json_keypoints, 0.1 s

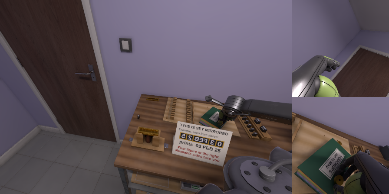R 245 -648 71, -1 0 -100, 26 -97 0, 16, tips 13 30 124, 24 62 125, 0 61 124, -9 40 61, -21 40 55. L 341 378 493, 75 -65 12, -57 -73 -38, 96, tips 15 12 123, 21 -106 124, 4 -106 125, -13 -107 122, -28 -104 102. Base. Head -33 36. Camera 94 -48 573, 68 -44 -59, -54 -84 0
{"right": {"points": [246.1, -647.6, 191.1, 240.4, -630.1, 71.1, 249.9, -665.2, 71.1], "thumb": [13.3, 30.2, 124.0], "index": [24.3, 61.9, 125.1], "middle": [0.0, 61.0, 124.3], "ring": [-9.4, 40.1, 60.8], "little": [-21.4, 39.8, 55.0]}, "left": {"points": [251.2, 456.4, 477.8, 307.9, 336.1, 470.6, 374.0, 420.4, 515.0], "thumb": [15.0, 12.0, 123.1], "index": [21.1, -105.6, 124.2], "middle": [4.0, -106.2, 125.3], "ring": [-12.6, -106.9, 121.5], "little": [-28.1, -104.4, 102.2]}, "base": [0.0, 0.0, 0.000], "head": [-0.575, 0.628]}

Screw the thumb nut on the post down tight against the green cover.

{"right": {"points": [244.6, -648.5, 189.5, 237.2, -624.2, 69.5, 250.4, -673.1, 69.5], "thumb": [14.5, 22.7, 124.1], "index": [23.3, 70.6, 125.1], "middle": [1.6, 70.2, 125.3], "ring": [-9.4, 40.1, 62.6], "little": [-21.3, 39.8, 56.0]}, "left": {"points": [250.6, 455.9, 478.1, 307.4, 335.5, 470.9, 373.5, 420.0, 515.2]}, "base": [-0.1, -0.1, 0.000], "head": [-0.572, 0.627]}
